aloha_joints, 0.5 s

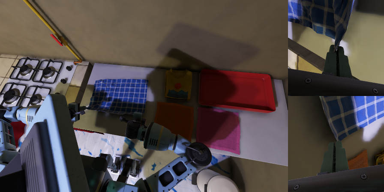R joints 96 56 -87 138 40 -85 -6, 440 -208 60, 51 1 -86, 86 -1 51, 2. L joints 111 52 -104 137 42 -80 2, 443 199 58, 50 0 -86, -86 0 -50, 2. Torso joints 384. Base. Camera 280 -347 898, 33 16 -93, 16 -98 -11
[1.946, 0.911, -1.811, 2.390, 0.733, -1.399, 0.036, 0.02, 1.674, 0.976, -1.512, 2.411, 0.695, -1.477, -0.103, 0.02, 0.384, 0.000, 0.000, 0.000]

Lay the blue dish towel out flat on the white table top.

[1.834, 0.922, -1.867, 2.472, 0.607, -1.438, 0.121, 0.03, 1.562, 0.996, -1.577, 2.492, 0.571, -1.496, -0.034, 0.03, 0.384, 0.000, 0.000, 0.000]
